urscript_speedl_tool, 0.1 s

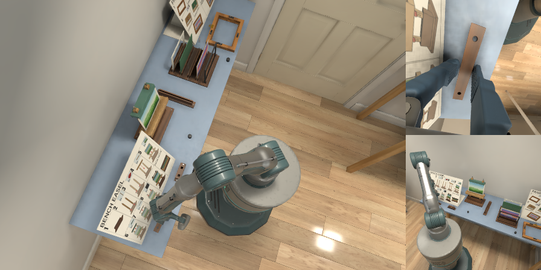R -34 1513 135, 8 100 -3, 91 -8 -40, 30. Base. Camera 1525, 8 94 33, 100 -9 0

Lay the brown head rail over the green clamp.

speedl(in_tool([0.000, 0.000, 0.000, 0.00, 0.00, 0.00]), a=5)
rq_move(184)
set_base([0.000, 0.000, 0.00])
